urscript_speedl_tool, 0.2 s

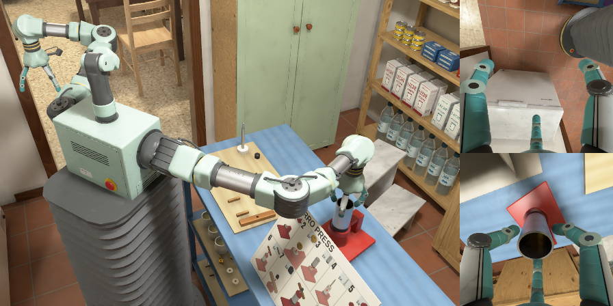R 367 1045 994, 0 100 0, 40 0 92, 64, tips 0 -40 147, 36 17 146, -34 23 147. L -750 897 1528, 0 100 0, 86 0 -51, 142, tips 0 82 147, 71 -41 147, -71 -41 147. Base. Camera 1246, 0 64 77, 100 1 0

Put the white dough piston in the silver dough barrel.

speedl(in_tool([0.054, 0.036, -0.180, 0.01, 0.01, -0.08]), a=5) # right
rq_move(135) # right
set_thumb([0.000, 0.000, 0.000]) # right
set_index([-0.007, 0.009, 0.000]) # right
set_middle([0.002, -0.006, 0.000]) # right
speedl(in_tool([0.000, 0.000, 0.000, 0.00, 0.00, 0.00]), a=5) # left
rq_move(0) # left
set_thumb([0.000, 0.000, 0.000]) # left
set_index([0.000, 0.000, 0.000]) # left
set_middle([0.000, 0.000, 0.000]) # left
set_base([0.000, 0.000, 0.00])
